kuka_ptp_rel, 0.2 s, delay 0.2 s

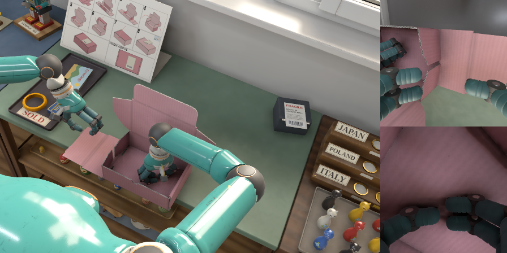R joints 92 38 -87 92 80 -72 -58, 466 -47 757, 0 1 -100, -69 72 0, 5, tips 0 -12 125, 12 10 126, -12 10 126. L joints 63 74 -44 115 100 -71 -40, 434 181 891, -1 -46 -89, 0 89 -46, 46, tips 0 32 130, 12 -31 131, -12 -31 131. Torso joints 441. Base. Camera -152 -328 1861, 61 20 -77, 44 -89 11

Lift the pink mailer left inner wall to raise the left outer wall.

R: PTP_REL {A1 -0.02, A2 0.02, A3 0.01, A4 -0.05, A5 0.02, A6 0.03, A7 -0.08}
R: GRIP(12.8)
L: PTP_REL {A1 -5.06, A2 2.89, A3 2.57, A4 -1.57, A5 5.12, A6 2.08, A7 -7.15}
L: GRIP(46.0)
